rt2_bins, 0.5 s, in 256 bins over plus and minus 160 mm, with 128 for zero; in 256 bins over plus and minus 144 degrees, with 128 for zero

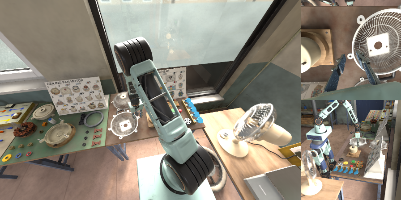R 459 144 57, 0 -1 -100, -27 96 -1, 42. Base. Camera -3 121 789, 65 -12 -75, -18 -98 0

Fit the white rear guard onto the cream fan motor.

0 128 128 128 128 128 128 254 128 128 128
